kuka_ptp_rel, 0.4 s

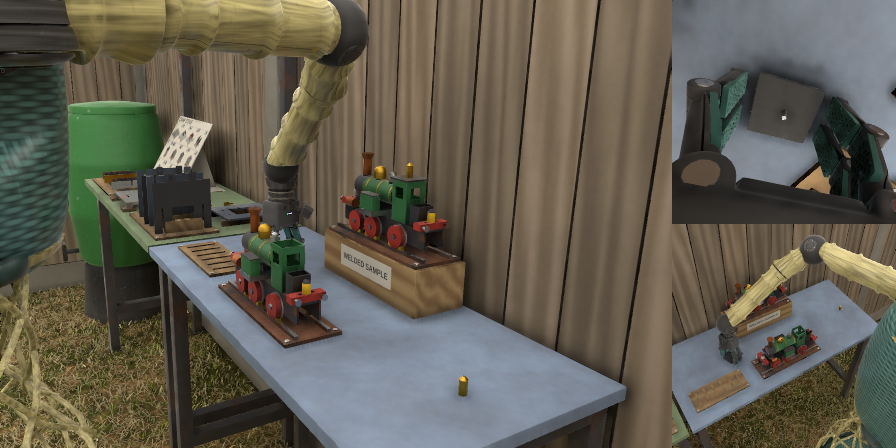R joints 93 0 49 74 -73 -52 -27, 773 144 23, 0 0 -100, -100 -7 0, 74. Torso joints 795. Base. Camera -166 -903 484, 71 65 -26, 68 -73 2

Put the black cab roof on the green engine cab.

PTP_REL {A1 -0.22, A2 -0.12, A3 -0.11, A4 -0.27, A5 0.03, A6 0.11, A7 -0.10}
